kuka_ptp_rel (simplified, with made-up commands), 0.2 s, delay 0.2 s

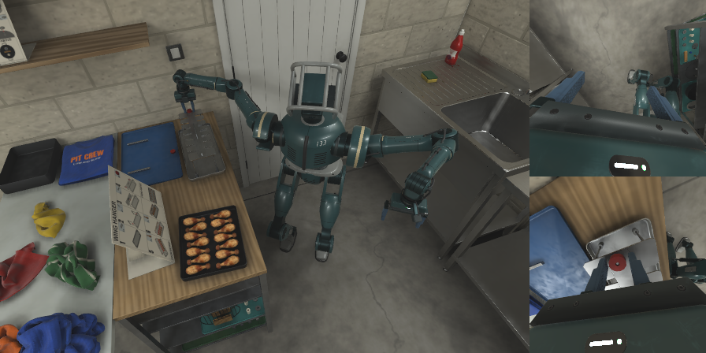R joints 74 138 -78 54 -81 98 70, -138 -747 980, 1 0 -100, -47 88 0, 37. L joints -1 111 16 110 115 -95 24, 351 411 1027, 0 0 -100, 0 -100 0, 110. Torso joints 307. Base. Camera 1111 195 1998, -63 -26 -73, -32 95 -6

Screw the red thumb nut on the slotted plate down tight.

R: PTP_REL {A1 0.06, A2 -0.15, A3 0.04, A4 -0.35, A5 -0.03, A6 0.14, A7 -23.62}
